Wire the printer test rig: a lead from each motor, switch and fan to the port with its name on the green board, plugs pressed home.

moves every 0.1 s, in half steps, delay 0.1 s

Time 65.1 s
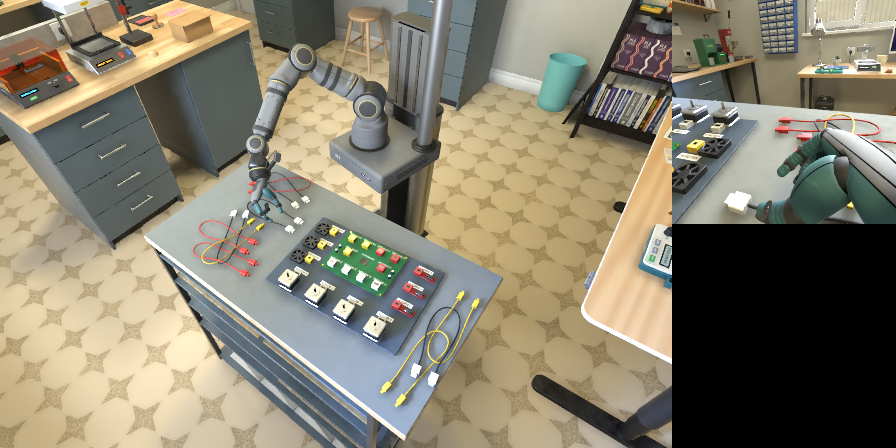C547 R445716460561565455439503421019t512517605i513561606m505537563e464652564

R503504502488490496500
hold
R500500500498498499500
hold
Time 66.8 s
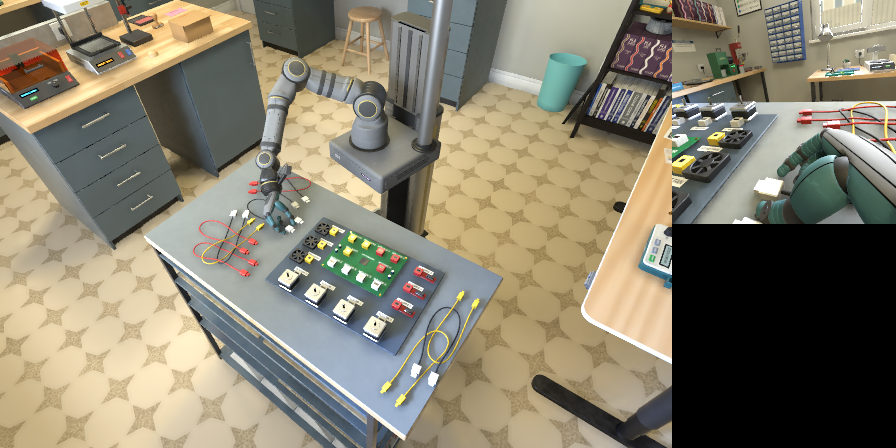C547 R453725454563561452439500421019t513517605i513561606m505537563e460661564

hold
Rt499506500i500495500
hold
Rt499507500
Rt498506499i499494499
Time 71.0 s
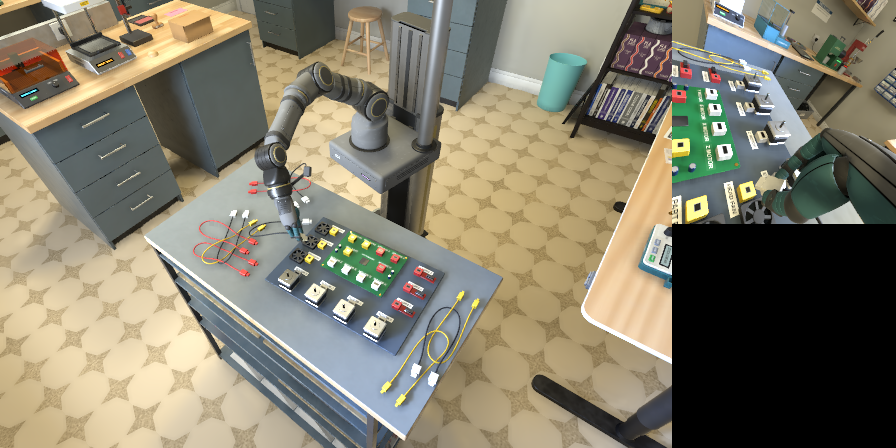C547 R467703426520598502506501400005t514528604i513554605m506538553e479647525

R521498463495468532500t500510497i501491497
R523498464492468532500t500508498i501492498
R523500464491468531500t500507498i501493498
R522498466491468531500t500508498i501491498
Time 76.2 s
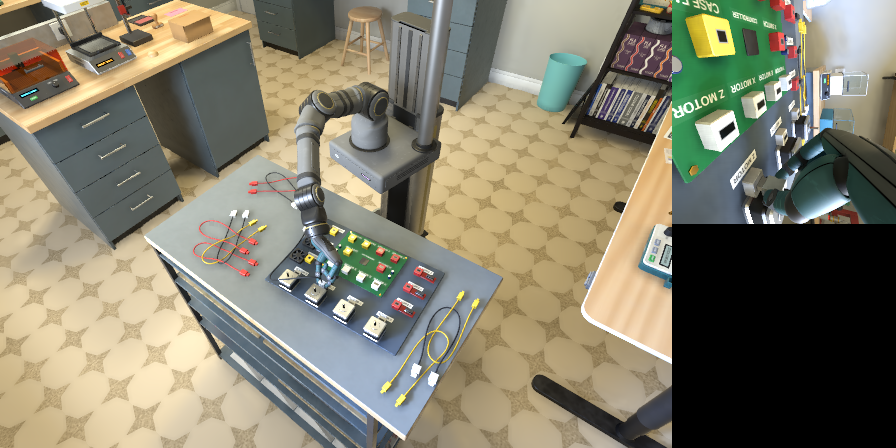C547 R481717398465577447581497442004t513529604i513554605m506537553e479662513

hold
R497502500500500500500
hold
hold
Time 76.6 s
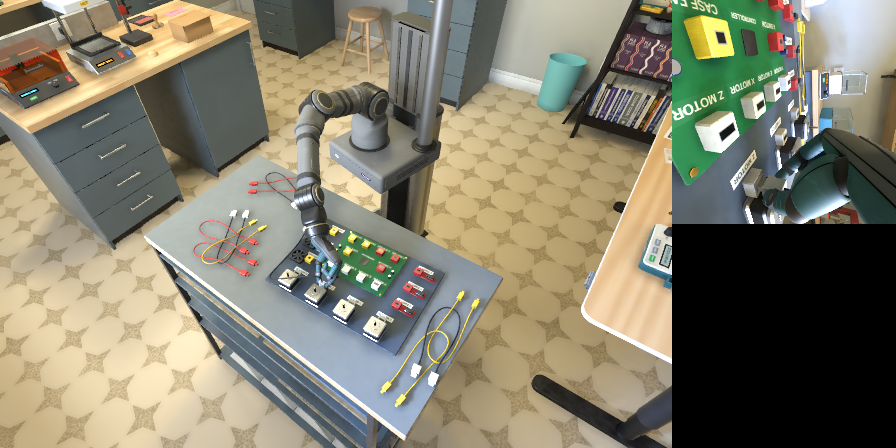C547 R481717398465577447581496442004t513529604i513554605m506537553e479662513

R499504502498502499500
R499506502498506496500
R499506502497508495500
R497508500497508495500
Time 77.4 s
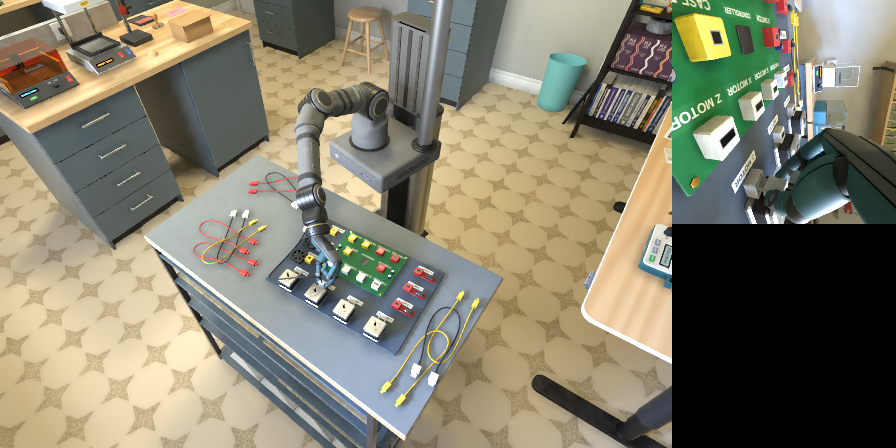C547 R481717399465576446577491437004t512529604i513554605m506537553e478661514

R497508500
hold
R497508500501500498500
hold
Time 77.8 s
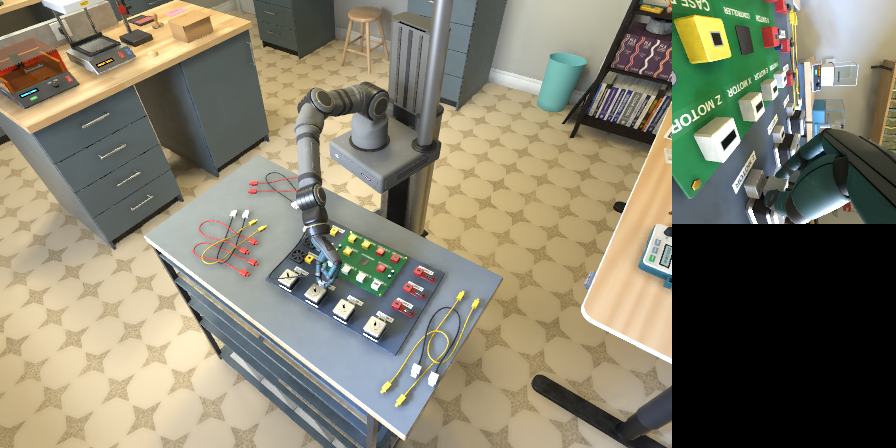C547 R481717399465576446577491437004t512529604i513554605m506537553e478661514

hold
Rt506521492i504478491
Rt506522491i504477490
R498510499504500501500
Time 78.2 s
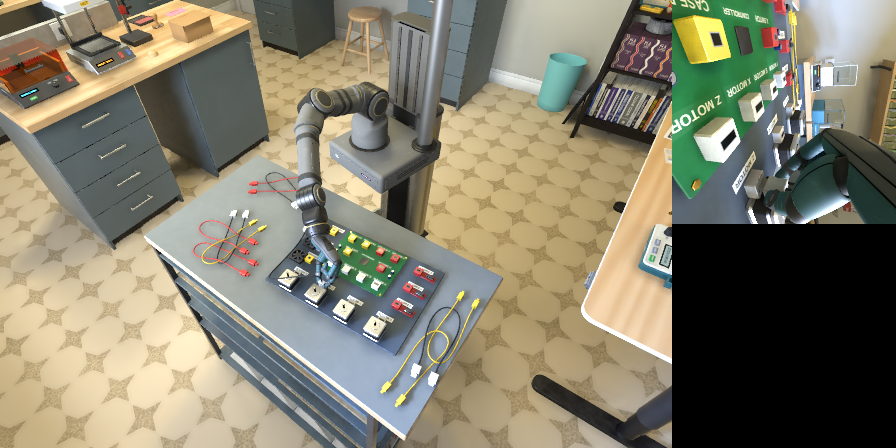C547 R481717399465577446577490437004t512529604i513554605m506537553e478662514

R498510499506500502500
R497510498506504502500
R500510497506516502500
R500510497504524501500
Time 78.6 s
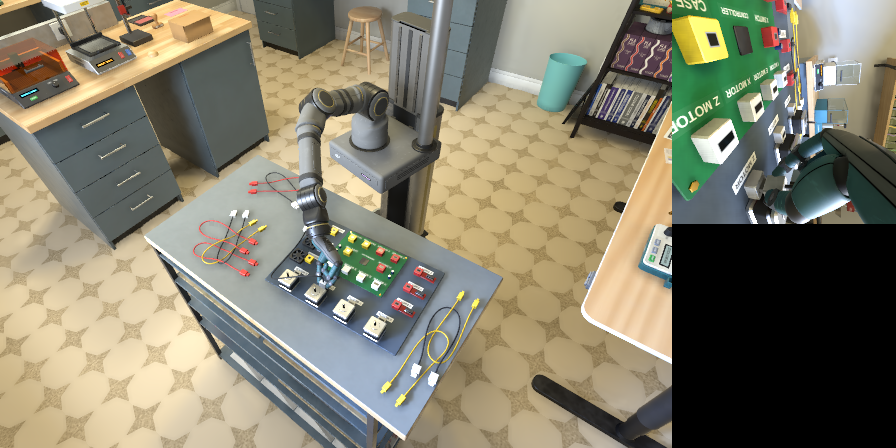C547 R481717398464577448576492436003t512530604i517554605m506537553e479661514

R498510499502510501500t507521491i500476490
R496508502500486500500
R493510502501466498500t509521491
R493508502501462498500
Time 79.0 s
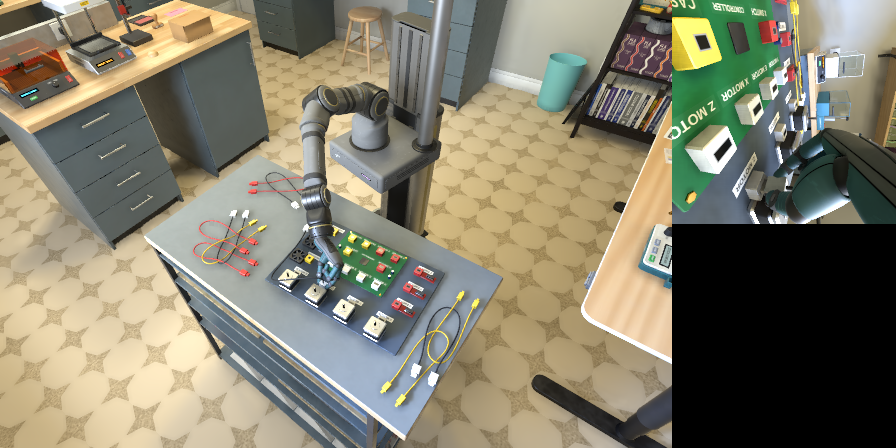C547 R481718399464578448577493436003t511530604i513554605m506537553e480661513

R494510501500486500500
R498510499500510500500t508522490i504478490
R501510498500520500500
hold
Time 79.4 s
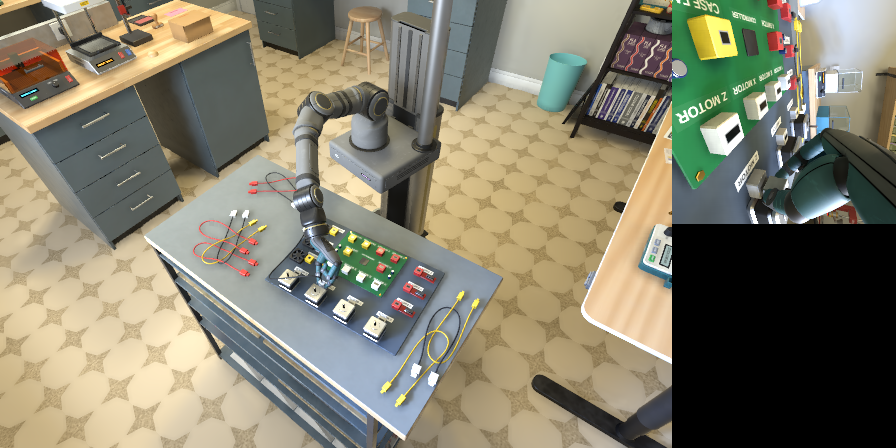C547 R481718399466577447579493439004t514529604i513553605m506537552e478664514

hold
Ri504479492
hold
Rt507525489i504478491
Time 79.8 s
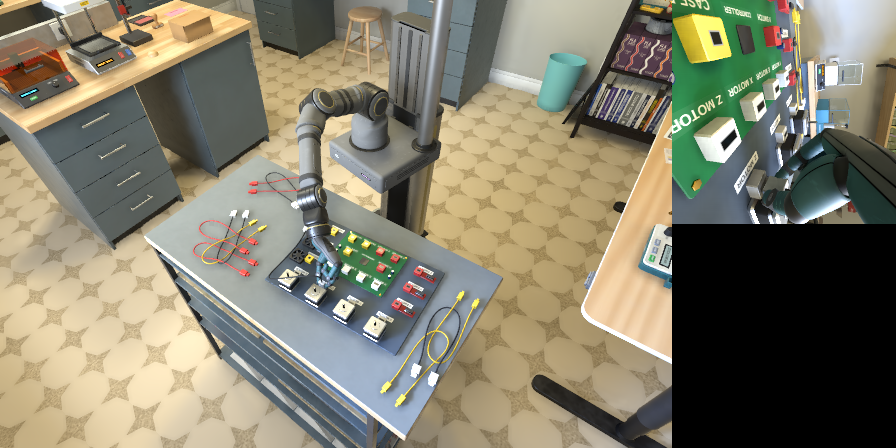C547 R481718399464577448577493436004t513528604i513553605m506537552e479661513

Rt507526488i505476490
Ri505475489
R498510499501500498500t507527488
R498512499500500497500
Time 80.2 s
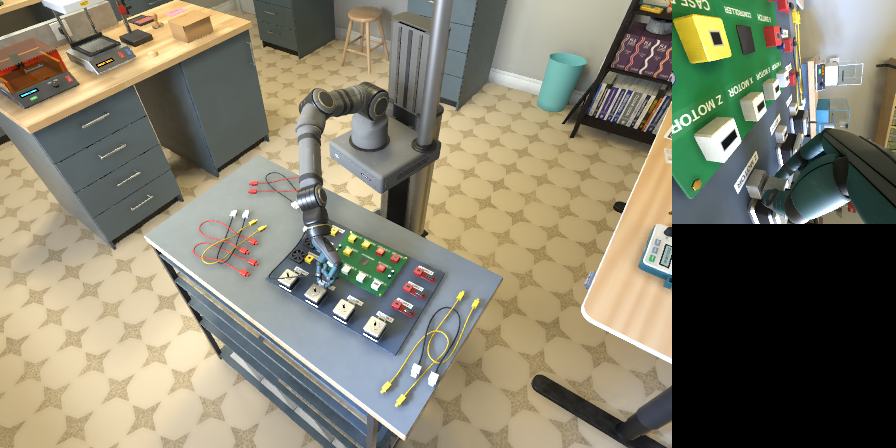C547 R481718399464577448577493436004t513529604i513553605m506537552e479661513

R498514499498498496500
R498516499498498496500
R498516499
R498500499500500500500
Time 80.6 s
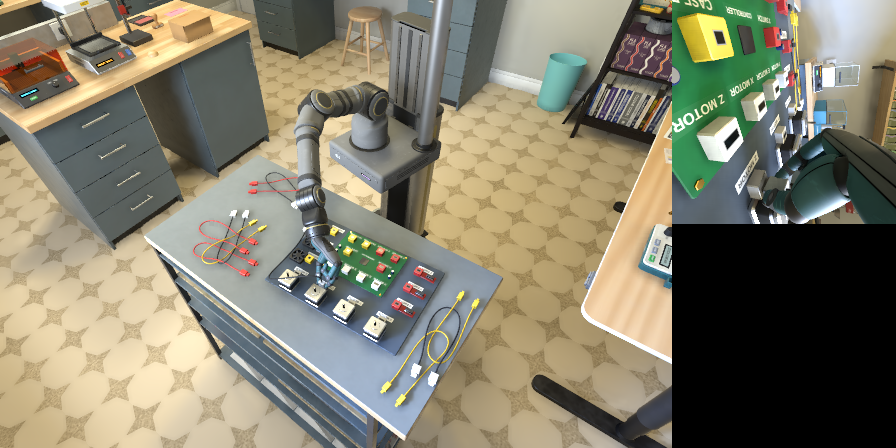C547 R481718399466577446577491437004t513529604i513553605m506537552e478663514

R498500499501500498500
hold
hold
hold
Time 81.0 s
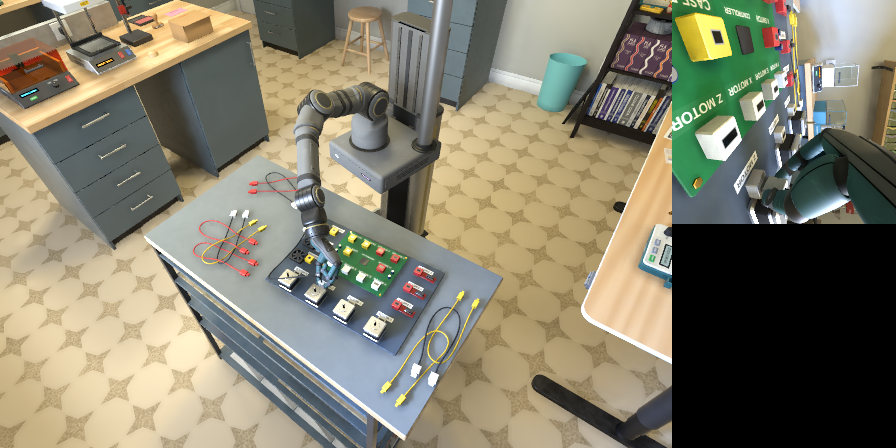C547 R481718398466577447578491438004t514528604i513553605m506537552e478663514

hold
Rt506526488i505476490
R500504497503500500500i505477490
R500508497504500501500t505525489i504478491
R501508496506500502500
R502508497506502502500
R502510497504514501500t506524490
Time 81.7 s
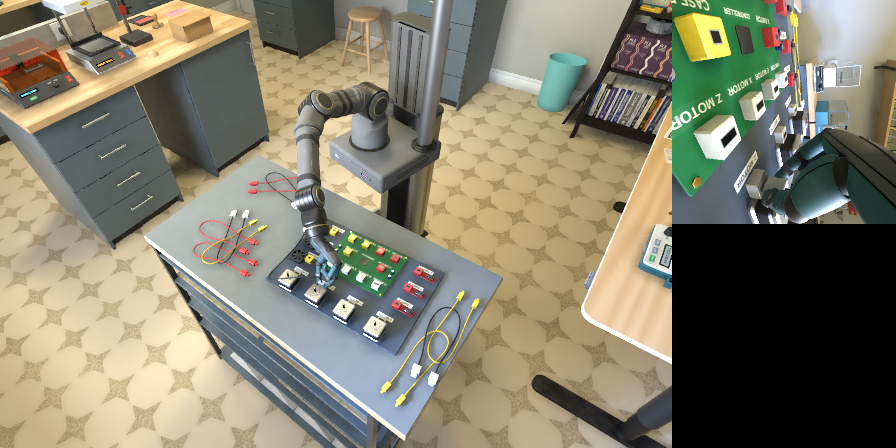C547 R481718398466578448578492438004t514528604i514553605m506537552e479663513

R502510497502524501500
R501510498502512501500
R498510499502488501500
R496510499501468498500
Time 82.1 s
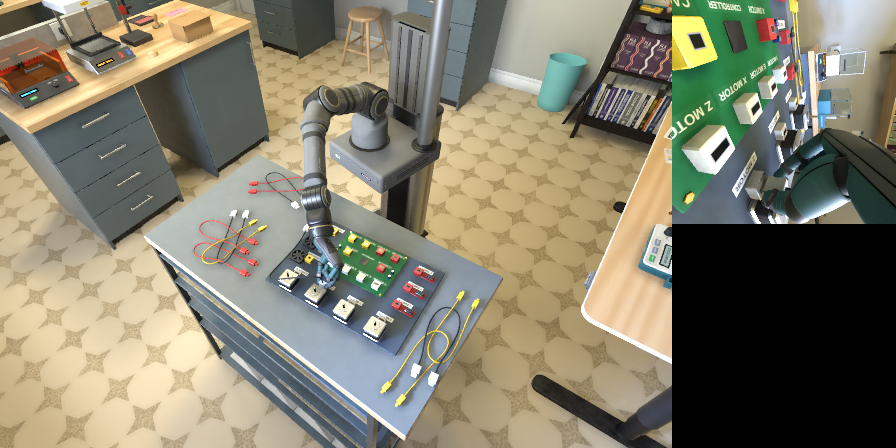C547 R482718398460578452572494431004t513528604i515552605m506537552e483658512

R494510501501462498500
R497512500501484498500
R498512499501510498500
R501512498500520500500
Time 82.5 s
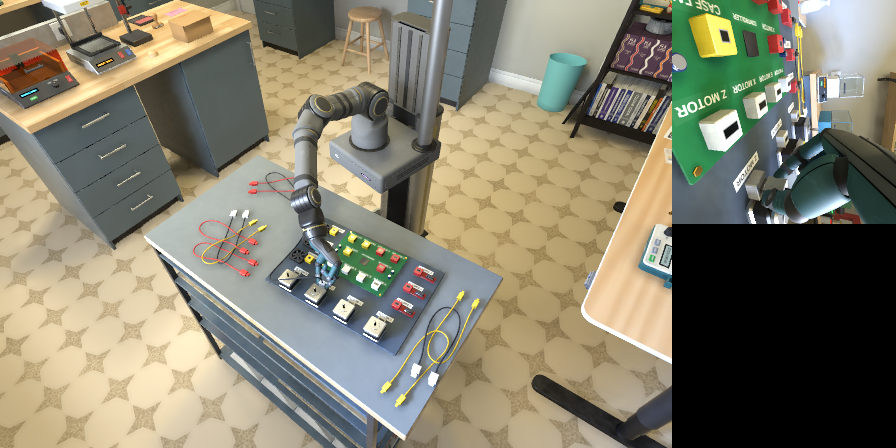C547 R481718398469579447582494443004t514528604i514552605m506537552e478665513

hold
hold
hold
R498500499t505520492i502483493
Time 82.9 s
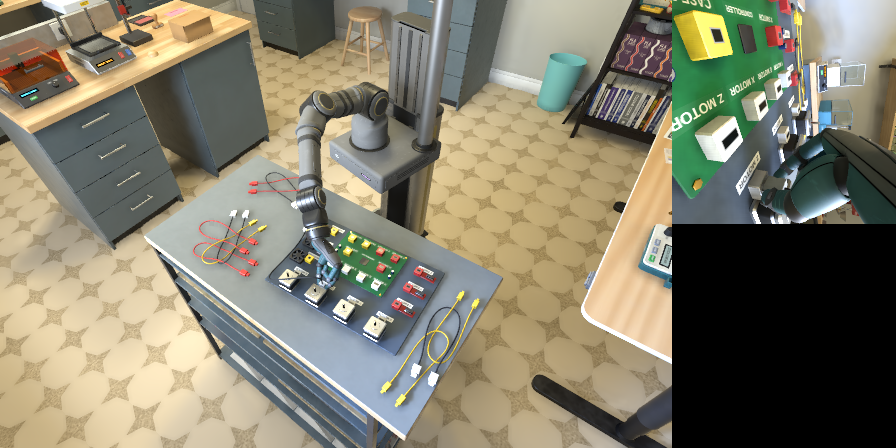C547 R481719398465578449578494437004t515528604i514552605m506537552e479663513

Rt502508498i500493498
Rt500499500i500501500
Rt499499500
Rt499498500i500502500
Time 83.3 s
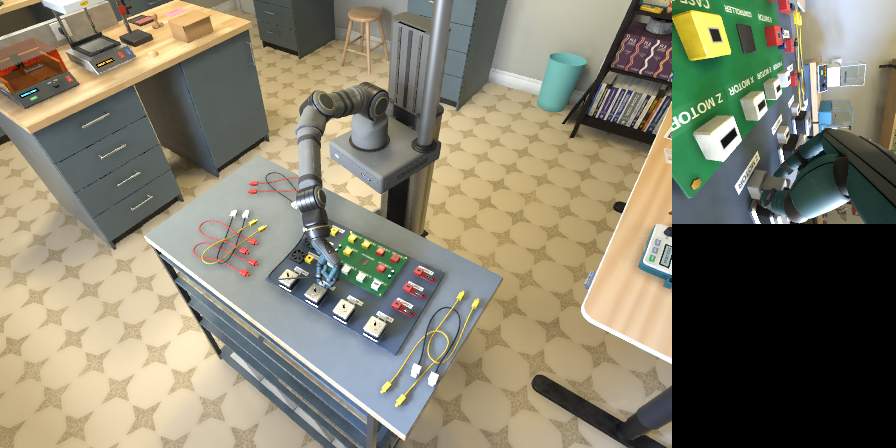C547 R481718398465579449578494437006t515527605i514554605m506537552e480662512

Rt500498500i500502500
Rt500494500i500505500m500500501
Rt499490499i499508500m500499505
Rt499492500i499506500m500498506
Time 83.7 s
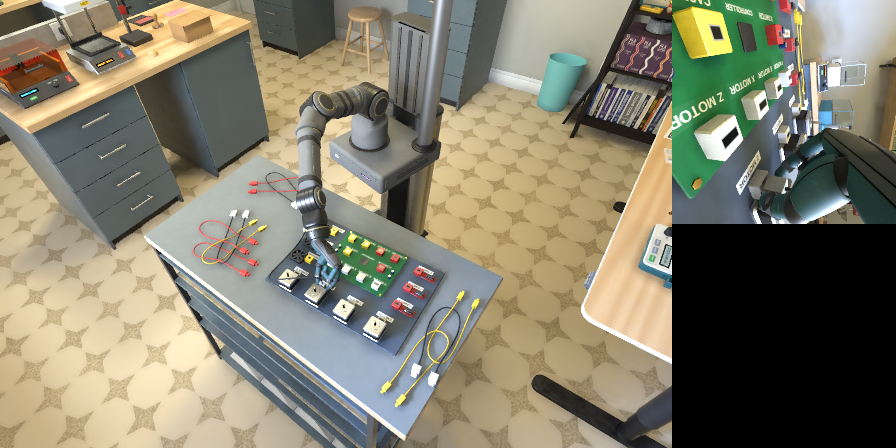C547 R481719398465579449578494437012t515523605i514557605m506537553e480663512

Rt499496500i499503500m500499506
Rt499499500i499500500m500500505
R500498503m500501504
R502494504
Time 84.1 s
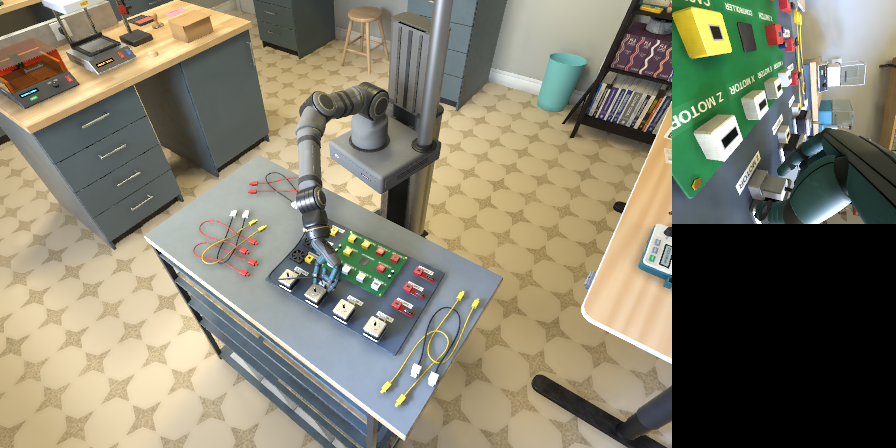C547 R481719398465579449578494437019t513517604i513562605m506536560e480663512

R506482512
R512468520
R521446534
R523428546501502498500
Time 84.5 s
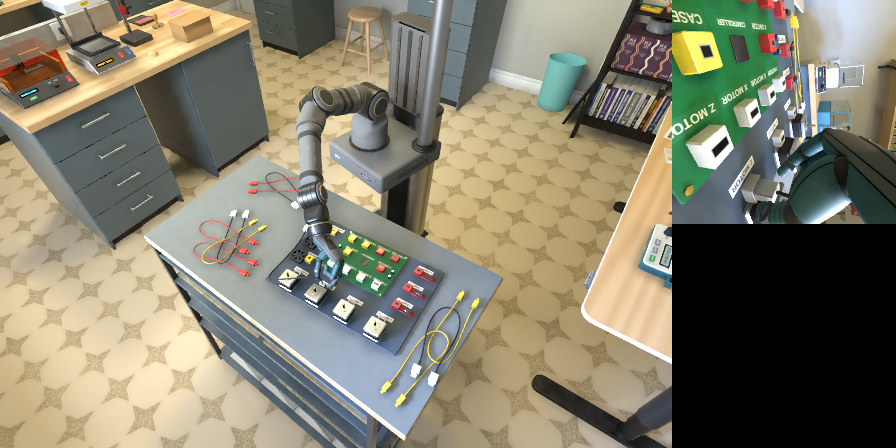C547 R483715400465579449578494437019t513517604i513562605m506537562e479660514

R510416556503506500500
R488418564507512501500
R458436573510520500500
R434460581516528500500
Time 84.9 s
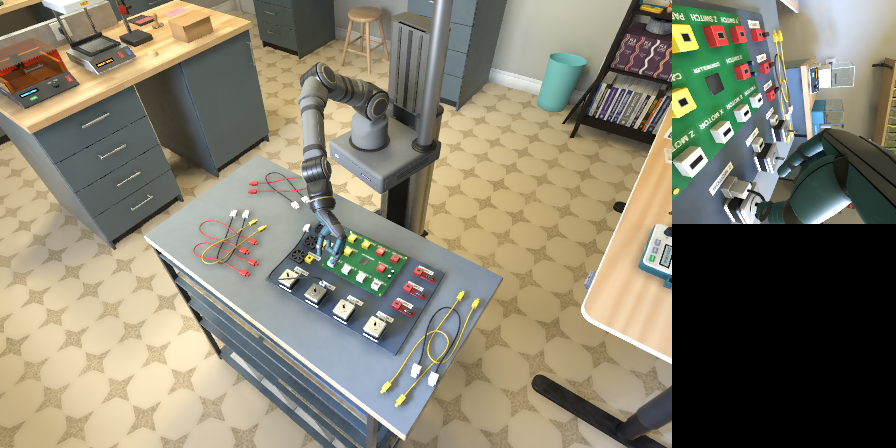C547 R483700411461580454573496432019t513517604i513562605m506537562e482643525

R416484587519532495500
R411500588522534492500
R411510588524534486500
R415512583526534483500
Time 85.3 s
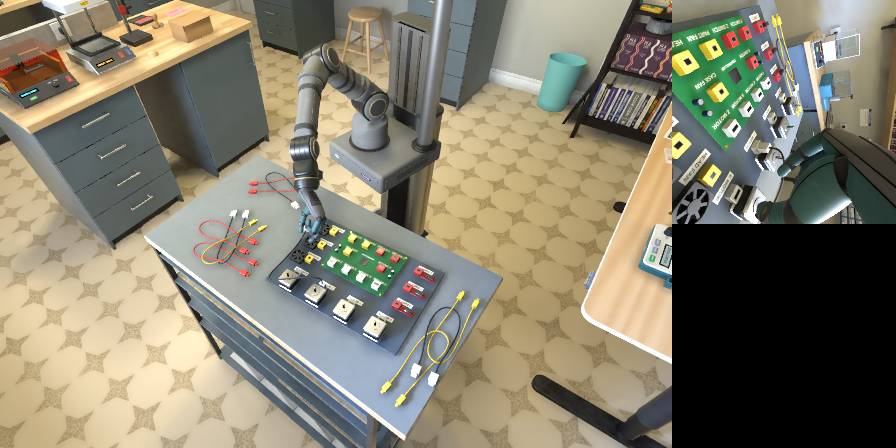C547 R468699427458586472558502419019t513517604i513562605m506537562e484636534

R419512577527532478500
R424510570525532474500
R429510564525530471500
R432508561523528470500
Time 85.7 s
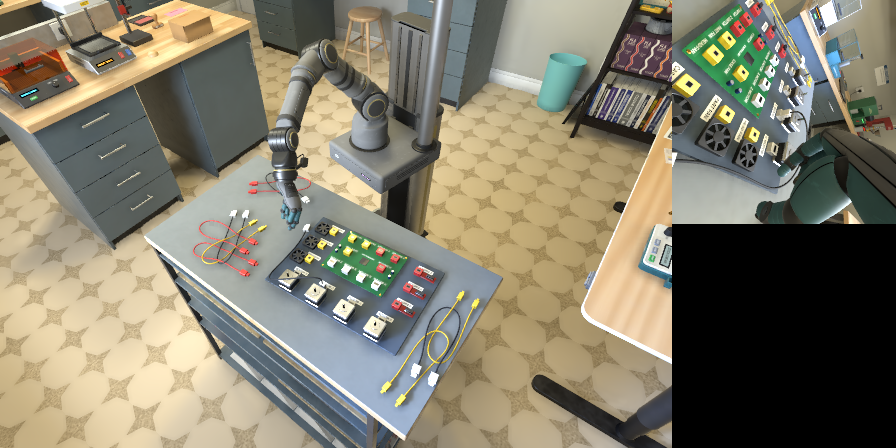C547 R454702441468594494542508410019t513517604i513562605m506537562e482636538

R437508557523526467500
R438508556520526465500
R442508554518526464500
R444508552517526465500
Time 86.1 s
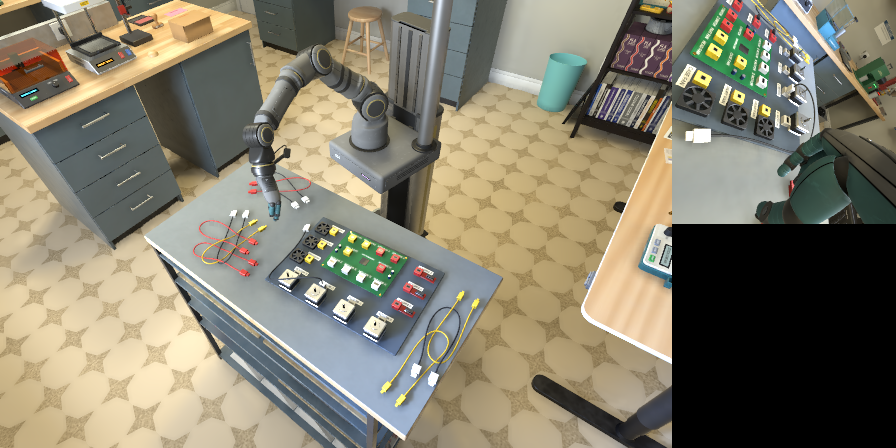C547 R445703450486599508531512406019t513517604i513562605m506537562e478639538

R454506543514520473500
R464506533510516480500
R481504518506508489500
R491502508502504494500
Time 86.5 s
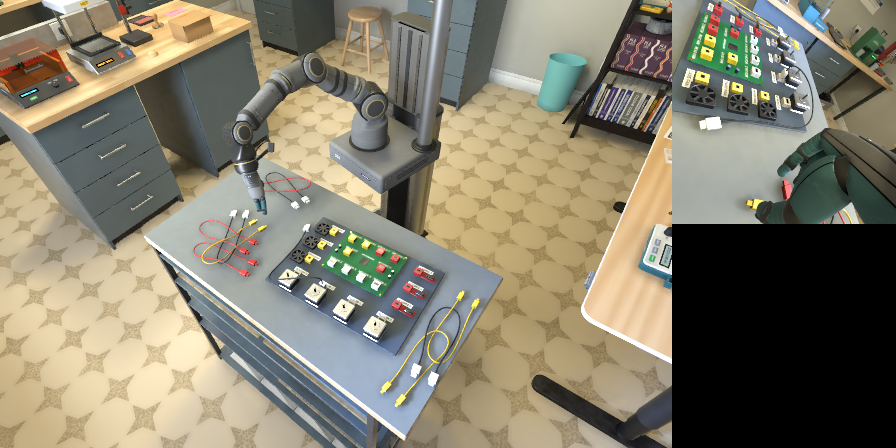C547 R438704458503598517522516404019t513517604i513562605m506537562e473644538

hold
hold
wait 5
R514498501500494500500
R532496502500486497500
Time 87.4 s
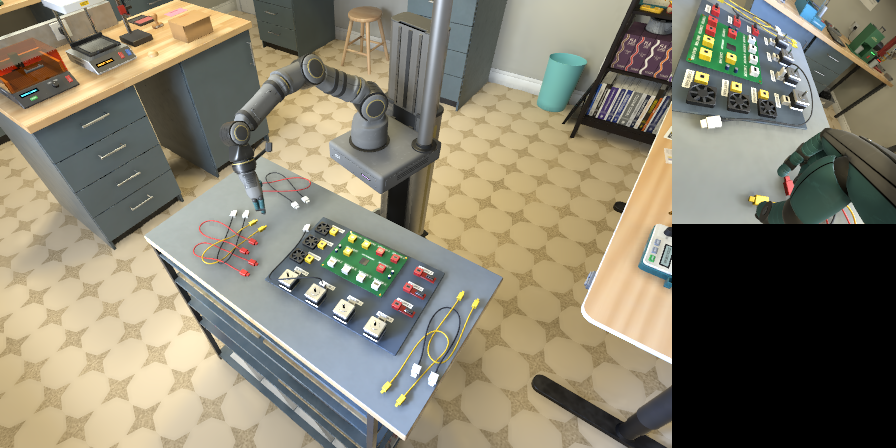C547 R438704458505598517521516404019t513517604i513562605m506537562e472645537

R560494501499476494500
R580492502498468493500
R594490503497460490500
R599490504497458490500
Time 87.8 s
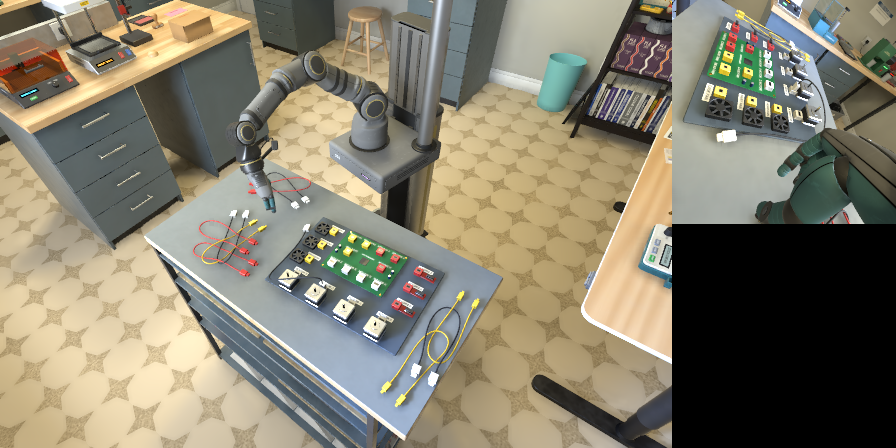C547 R446704458505598517533515407019t513517604i513562605m506537562e474643539

R600490502499458489500
R597492503499460489500
R579494503499466492500
R556494503499476494500
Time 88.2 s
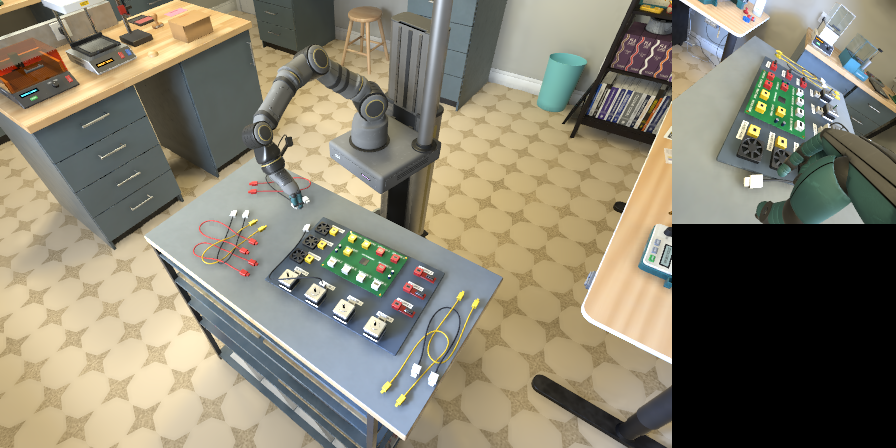C547 R466702459507598518559511420019t513517604i513562605m506537562e476640540

R529496502500486497500
R513498500
hold
hold
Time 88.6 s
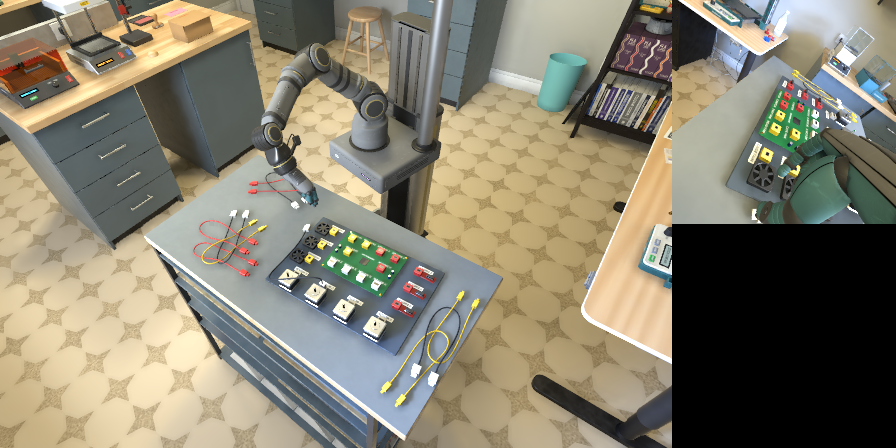C547 R472702459506598518566509425019t513517604i513562605m506537562e477639540

hold
B501500501
B506496511
B517490528
B528484546
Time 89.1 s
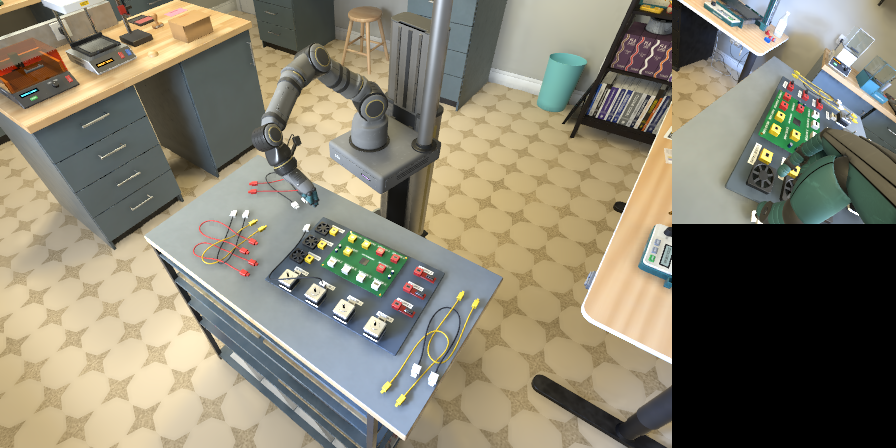C547 R473702457506598518567509427019t513517604i513562605m506537562e475639537

B536480557
B537479559
B533481553
B524487539
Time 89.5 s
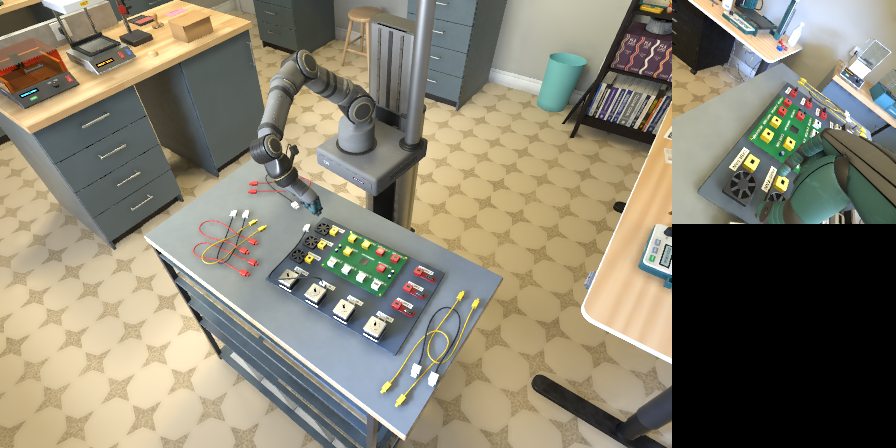C547 R474702446504598519578509438019t513517604i513562605m506537562e464639526

B513493521
hold
R503498503500500500500
hold
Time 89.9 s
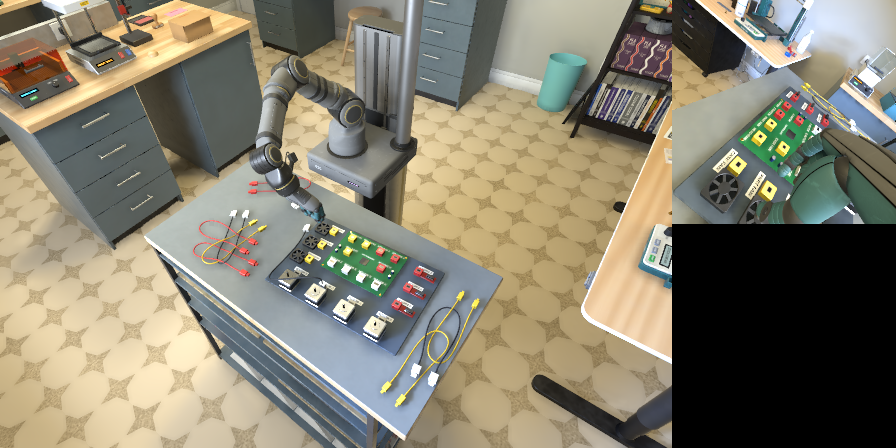C547 R475702442502598519581509442019t513517604i513562605m506537562e462639522

hold
hold
hold
R488498507501506502500
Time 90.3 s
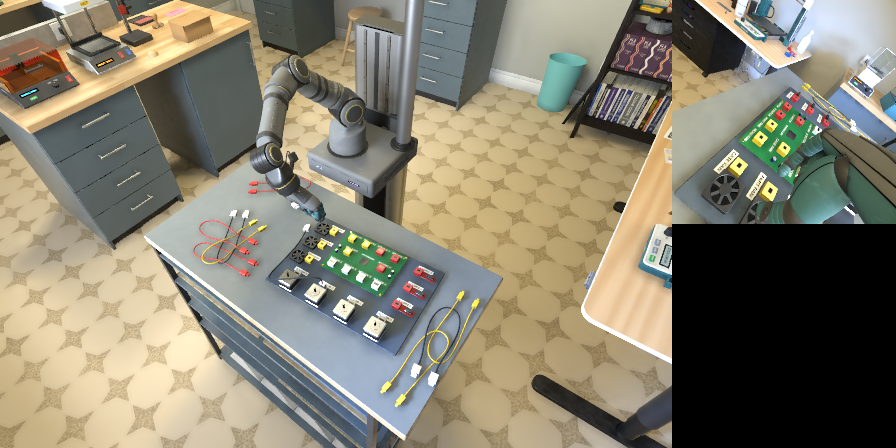C547 R475702443503598519581509442019t513517604i513562605m506537562e462639523

R474498519501514504500
R452498533502524506500
R437498543502534509500
R425498550504540512500
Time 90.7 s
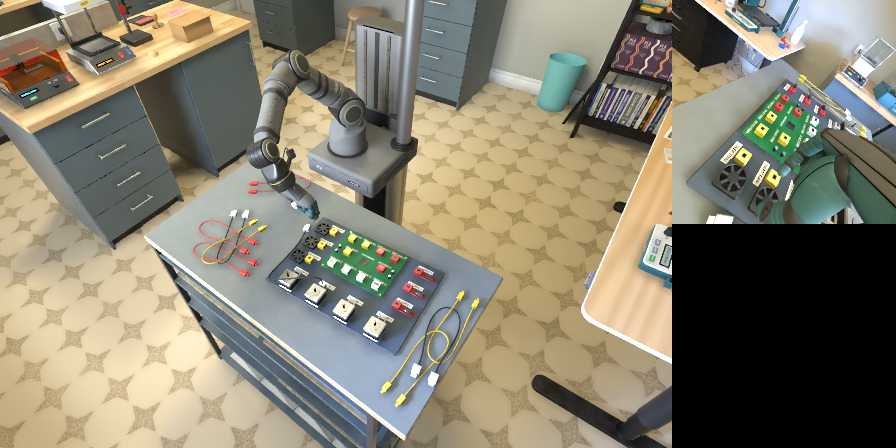C547 R468702447502598520573512432019t513517604i513562605m506537562e463636528

R419498552504542515500
R419498552504542515500
R419498552503542516500
R420498554504540517500
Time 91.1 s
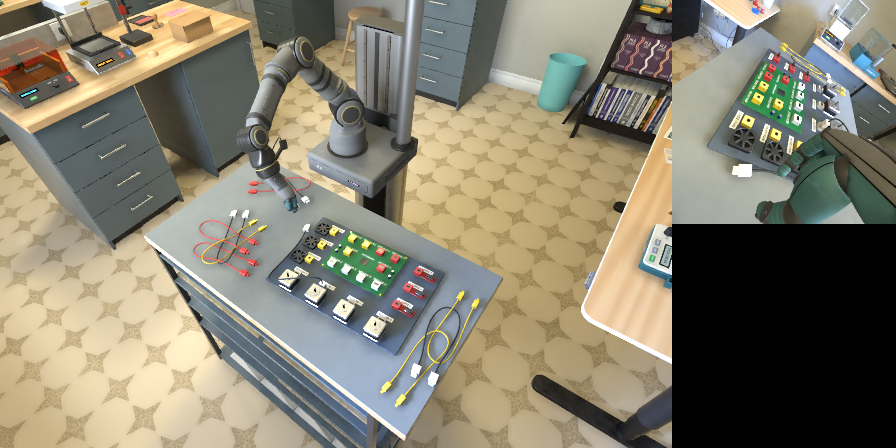C547 R456702455499598522554519418019t513517604i513562605m506537562e466631535

R420498554504538520500
R422498553505538522500
R423498551504536525500
R423498551506536526500
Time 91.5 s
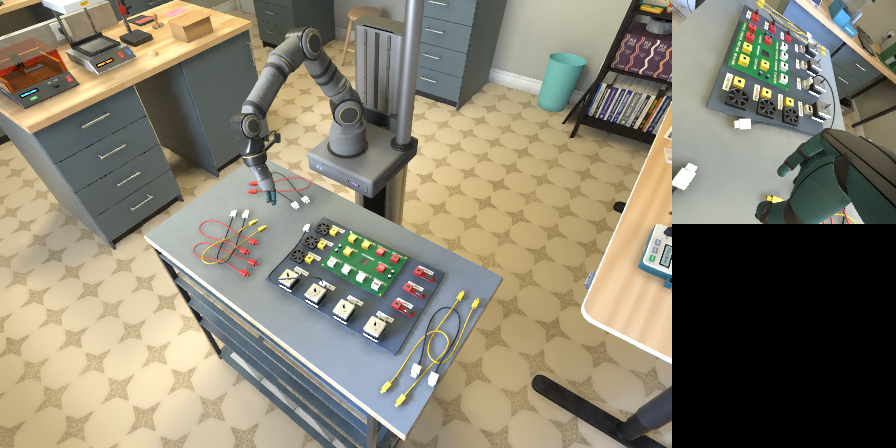C547 R442701465493597525530526408019t513517604i513562605m506537562e472626540

R425498550507534528500
R424498549508534529500
R428498545510530528500
R442500539508524522500
